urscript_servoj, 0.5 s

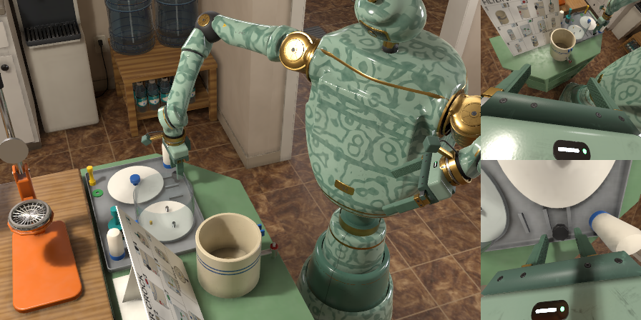R joints 35 90 -73 104 93 -60 -119, 275 -513 51, -1 -1 -100, -44 -90 1, 50. L joints 58 78 -25 135 -86 81 -35, 333 200 440, 26 -70 -66, -94 -35 0, 110. Torso joints 448. Base. Camera 1227 512 1266, -59 -48 -65, -64 77 2
servoj([0.6112, 1.5639, -1.2802, 1.8125, 1.6272, -1.0431, -2.0758]) # right
rq_move(139) # right
servoj([1.0061, 1.3684, -0.4442, 2.3578, -1.4930, 1.4089, -0.6194]) # left
rq_move(0) # left
set_torso([0.448])
set_base([0.000, 0.000, 0.0000])

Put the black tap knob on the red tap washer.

servoj([0.5889, 1.5229, -1.2945, 1.7752, 1.5776, -1.0040, -2.0680]) # right
set_base([0.000, 0.000, 0.0003])
